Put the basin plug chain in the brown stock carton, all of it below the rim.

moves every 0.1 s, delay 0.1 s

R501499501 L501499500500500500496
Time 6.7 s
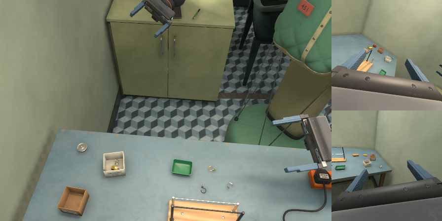C552 R477654471443507418424458549110e536654639 L570650338401507486484472595110e742686326

L498499501501501498500
L495498501501502494490
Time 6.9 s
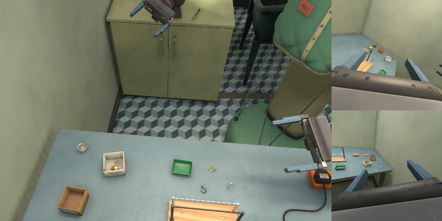C552 R477654471443507418424458549110e536654639 L570650338401508486485472595106e742685326

L492498501502503491500
L490498500503503489495e485464478
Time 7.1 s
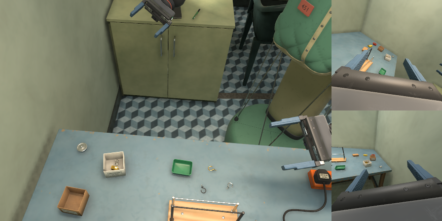C552 R477654471443507418424458549110e536654639 L568650338402515489485472595100e741677321

L489498500503503488500e479474481
L490498500502504488494
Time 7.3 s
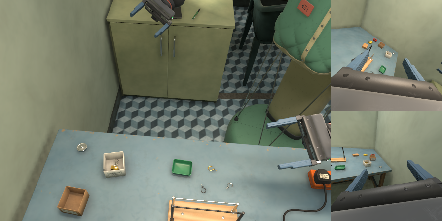C552 R477654471443507418424458549110e536654639 L565650338403523491484471594095e737671317

L490498500502504489500
L490497500503503489494
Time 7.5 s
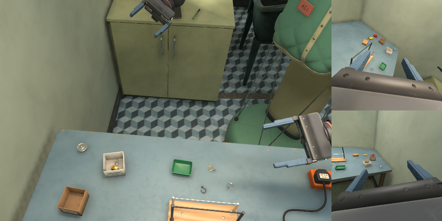C552 R477654471443507418424458549110e536654639 L563650337405531494484470594089e733666314

L489497501503504488500
L488498500503504486493
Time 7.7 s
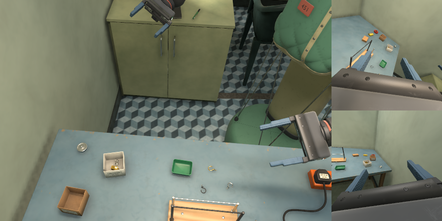C552 R477654471443507418424458549110e536654639 L560649337408540497484469594083e728665311

L488497501503505485500
L487497502504505485493
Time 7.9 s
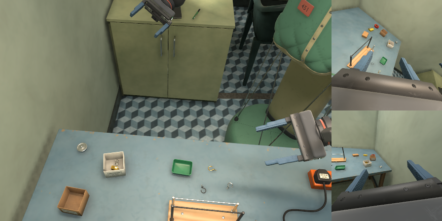C552 R477654471443507418424458549110e536654639 L557649337413549501484469594076e720666309

L486498501504504486500
R502498501 L485499502503503486492
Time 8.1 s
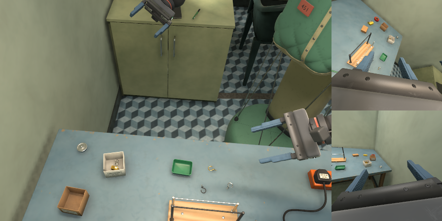C552 R477654471443507418424458549110e536654639 L554649337419558506483467593069e711667308

L483500503503503485500
L479501504503502485491
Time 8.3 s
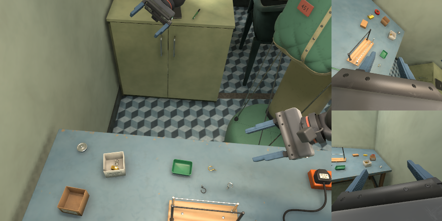C552 R477654471443507418424458549110e536653639 L550649338426566509482467593061e701668306

L472505507503500485500
L464510510502498485492
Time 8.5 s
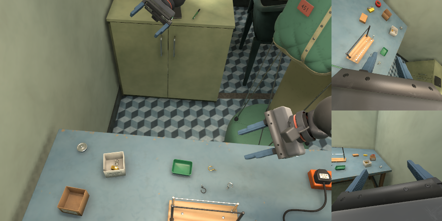C552 R477654471443507418424458549110e536653639 L545651339434574511479467592052e689669306

R501499501 L458515512501496486500
L456518514500494488495
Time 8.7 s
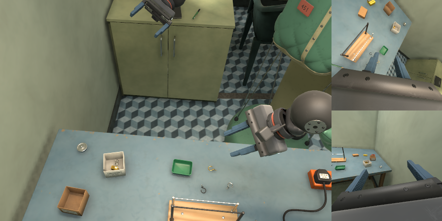C552 R477654471443507418424458549110e536653639 L538653341440579511475468591044e681669306

L454521516499492491500
L455523517498490493497
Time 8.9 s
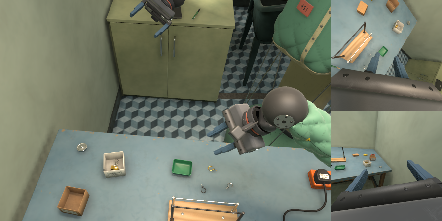C552 R477654471443507418424458549110e536653639 L525659345447585508466471590039e661670309

L456525516497489495500
L456525517496488498497
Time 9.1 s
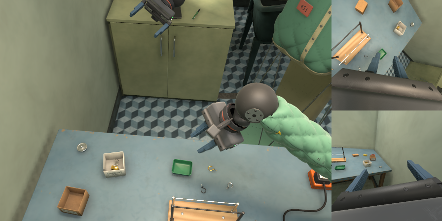C552 R477654471443507418424458549110e536653639 L515664348451587502458474587036e650671312

L456527517495488499500
L456527517495487500500
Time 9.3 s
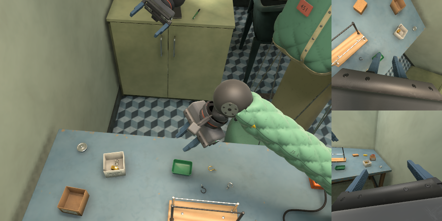C552 R477654471443507418424458549110e536653639 L506670352452588495450478584033e640673316

L456528517495487501500
L458528517495487501495
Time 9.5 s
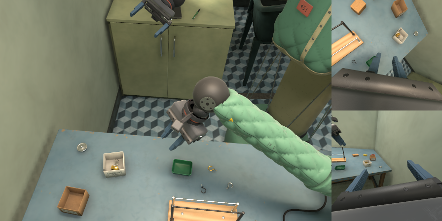C552 R477654471443507418424458549110e536653639 L496676356453588487442481580033e631675320

L459528517495487500500e455513531
L458527517495487500500
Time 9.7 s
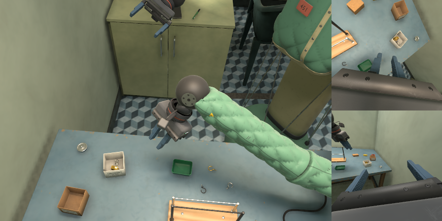C552 R477654471443507418424458549110e536653639 L486682359455587480435484574028e621677326

L459527517495488501500
L460525516495488501496
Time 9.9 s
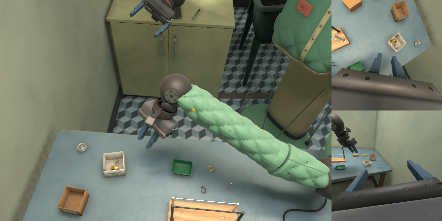C552 R477654471443507418424458549110e536653639 L477688363458587473429487569028e612678333

L466523514495489500500
L473518511496491500500
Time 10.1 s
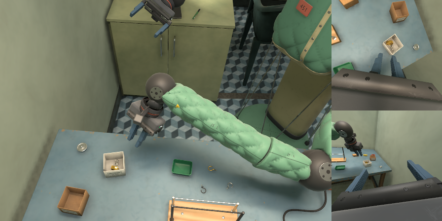C552 R477654471443507418424458549110e536653639 L471692366460586468424489564024e608678336

L482512507498494501500
L489507504499497501500
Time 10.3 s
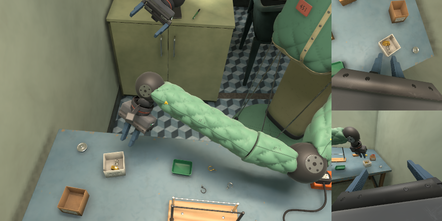C552 R477654471443507418424458549110e536653639 L465696368463585464421491560024e602678342

R502498499 L495503502499498501500
hold
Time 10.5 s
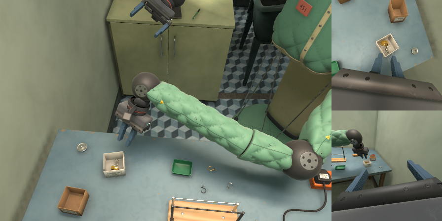C552 R477654471443507418424458549110e536653639 L463698369463585462419491558024e599679345

L501499500500500500500
hold
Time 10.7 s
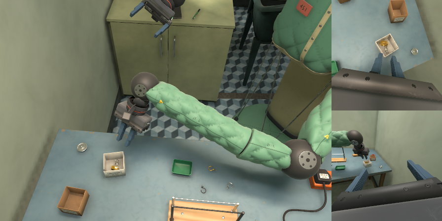C552 R477654471443507418424458549110e536654639 L463698369463585462419491558024e598679345

hold
R502498501
hold
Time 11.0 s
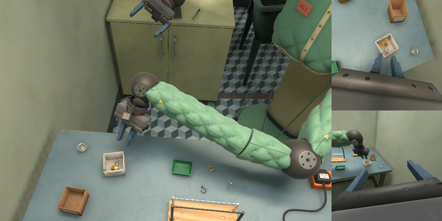C552 R477654471443507418424458549110e536653639 L463698369463585462419491558024e598679345

L503497499
hold
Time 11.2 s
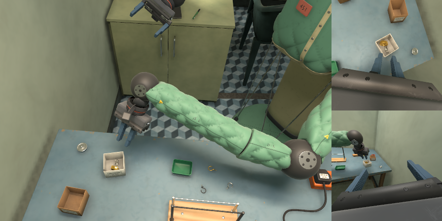C552 R477654471443507418424458549110e536653639 L463698369463585462419491558024e598679345

hold
R501499500
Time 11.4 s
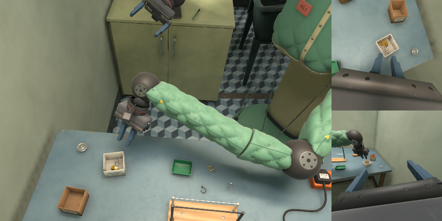C552 R477654471443507418424458549110e536653639 L463698368463585462419491558024e599679345

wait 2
L500500499502498499500
L498503497505495498500
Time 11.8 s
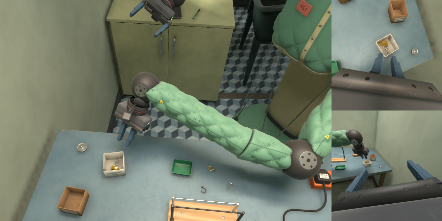C552 R477654471443507418424458549110e536653639 L463698368463585462419491558024e598679345

L495507495508491496500
L493510493510488495500
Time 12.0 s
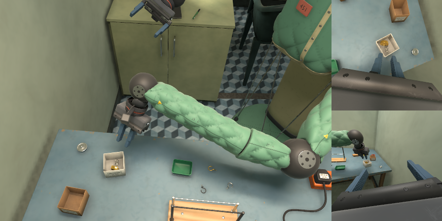C552 R477654471443507418424458549110e536653639 L462698368466587464417490555024e597679346

L492511492511487494500
L492511493511486494500
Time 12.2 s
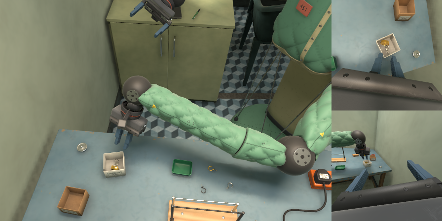C552 R477654471443507418424458549110e536653639 L460702366474591469411490545024e593679351

L493510493511487494500
L493510493511487494500
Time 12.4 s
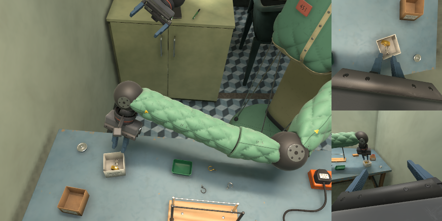C552 R477654471443507418424458549110e536653639 L459704365479594473408491537024e591679353

L492512493512487494500
L492515494511487494500
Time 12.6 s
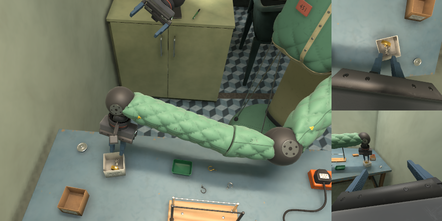C552 R477654471443507418424458549110e536653639 L457706363486597479404492528024e588678356

L494517495508490495500
L497517496504494498500
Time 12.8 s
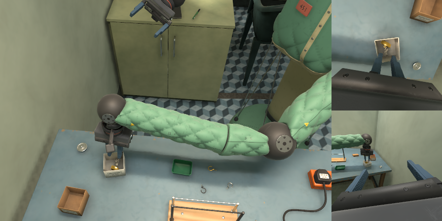C552 R477654471443507418424458549110e536653639 L454711362494599488401496516024e583677362

L499518496502497499500
L500517498501499500500
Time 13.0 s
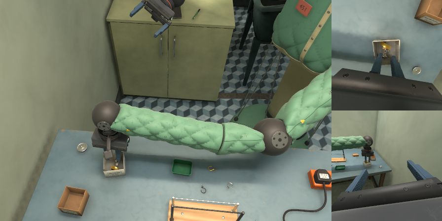C552 R477654471443507418424458549110e536653639 L454715361495599490401497512024e582677363

R502498500 L500515499
L501516498
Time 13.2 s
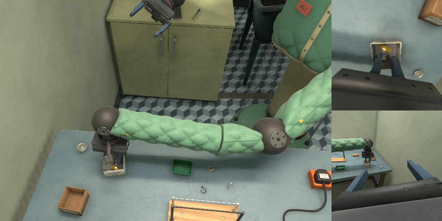C552 R477654471443507418424458549110e536653639 L453719361496599491401497512024e582679364

L501514498
L501510499
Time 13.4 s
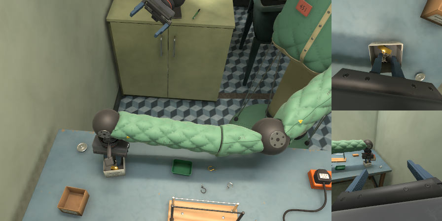C552 R477654471443507418424458549110e536653639 L453723360496599491401497512024e582680365

L501505500
hold
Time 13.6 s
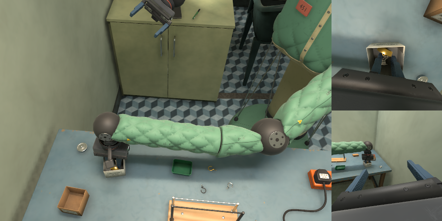C552 R477654471443507418424458549110e536653639 L453724360496599491401497512024e582680365

L502501500500500500476
hold
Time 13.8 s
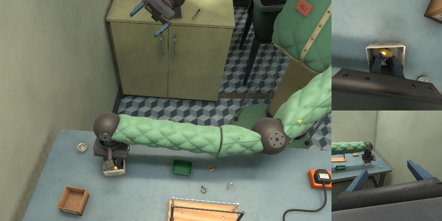C552 R477654471443507418424458549110e536653639 L453724360496599491401497512024e582680365

hold
hold
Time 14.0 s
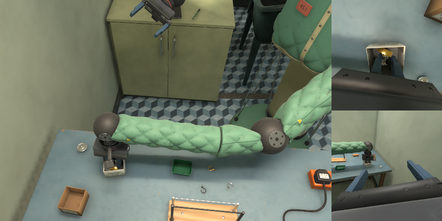C552 R477654471443507418424458549110e536653639 L453724360496599490401497512014e582680365

L501501499
hold
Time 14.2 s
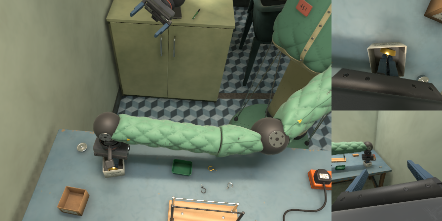C552 R477654471443507418424458549110e536653639 L453724360496599490401497512004e582680365

hold
hold
L502497500
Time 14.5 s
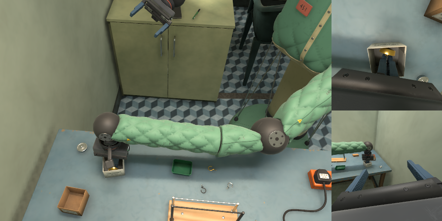C552 R477654471443507418424458549110e536653639 L453724360496599491401497512004e582680365

L502492500
L502483500
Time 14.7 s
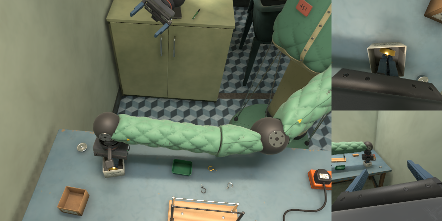C552 R477654471443507418424458549110e536654639 L453724360496599491401497512004e582680365

L502473500500500501500
L502466500498501503500
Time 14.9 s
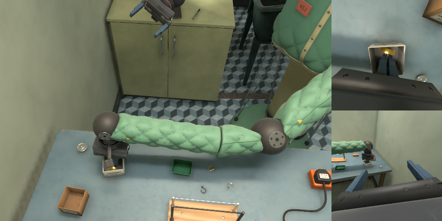C552 R477654471443507418424458549110e536653639 L453722360496599491401497512004e582679365

L503464500496503506500
L503462499493504510500
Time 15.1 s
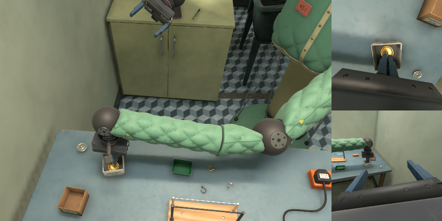C552 R477654471443507418424458549110e536653639 L453713360493599489401494513004e584677361

L504463497492505512500
L504463497491506514500
